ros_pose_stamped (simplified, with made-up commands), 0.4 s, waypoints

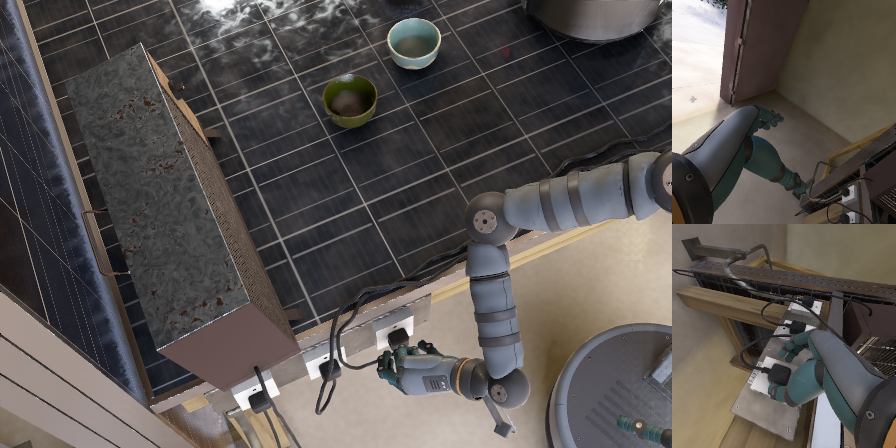R 401 -380 688, -33 -76 -56, 93 -38 -4, 47, tips 17 16 124, 24 79 126, 6 78 125, -10 42 57, -22 41 52. L 430 -18 1057, 47 -73 -49, -86 -51 -6, 96, tips 15 12 123, 21 -106 124, 4 -106 125, -13 -107 122, -28 -104 102. Camera 745 -58 2016, -29 -39 -88, -71 70 -8
right_pose: {position: {x: 0.4013, y: -0.3805, z: 0.6877}, orientation: {x: 0.728, y: 0.501, z: -0.397, w: 0.245}}
right_gripper: {position: 0.0468}
right_thumb: {thumb_x: 0.0168, thumb_y: 0.0163, thumb_z: 0.1243}
right_index: {index_x: 0.0237, index_y: 0.0785, index_z: 0.1257}
right_middle: {middle_x: 0.0064, middle_y: 0.0778, middle_z: 0.1253}
right_ring: {ring_x: -0.0101, ring_y: 0.0418, ring_z: 0.0573}
right_little: {little_x: -0.0222, little_y: 0.0408, little_z: 0.0516}
left_pose: {position: {x: 0.4296, y: -0.0179, z: 1.0569}, orientation: {x: 0.743, y: -0.437, z: 0.452, w: 0.227}}
left_gripper: {position: 0.0960}
left_thumb: {thumb_x: 0.0150, thumb_y: 0.0119, thumb_z: 0.1231}
left_index: {index_x: 0.0211, index_y: -0.1056, index_z: 0.1242}
left_middle: {middle_x: 0.0040, middle_y: -0.1062, middle_z: 0.1253}
left_ring: {ring_x: -0.0126, ring_y: -0.1069, ring_z: 0.1215}
left_little: {little_x: -0.0282, little_y: -0.1044, little_z: 0.1022}

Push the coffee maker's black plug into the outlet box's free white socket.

right_pose: {position: {x: 0.4183, y: -0.3365, z: 0.7016}, orientation: {x: 0.729, y: 0.501, z: -0.397, w: 0.246}}
right_gripper: {position: 0.0614}
right_thumb: {thumb_x: 0.0154, thumb_y: 0.0085, thumb_z: 0.1242}
right_index: {index_x: 0.0240, index_y: 0.0849, index_z: 0.1256}
right_middle: {middle_x: 0.0064, middle_y: 0.0853, middle_z: 0.1253}
right_ring: {ring_x: -0.0100, ring_y: 0.0392, ring_z: 0.0639}
right_little: {little_x: -0.0215, little_y: 0.0387, little_z: 0.0596}
left_pose: {position: {x: 0.4297, y: -0.0178, z: 1.0569}, orientation: {x: 0.743, y: -0.438, z: 0.453, w: 0.227}}
